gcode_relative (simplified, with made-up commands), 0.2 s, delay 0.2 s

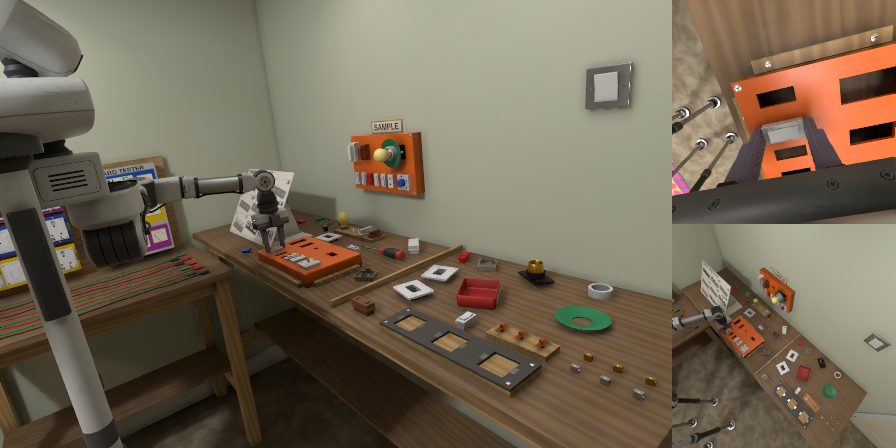R 718 259 62, 0 0 -100, 100 -4 0, 45. Base. Camera 132 -922 465, 56 78 -26, 79 -60 -13

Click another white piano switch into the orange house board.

G91 G1 X0.1 Y-0.1 Z-5.9 A0.0 B0.0 C0.0 S32.7
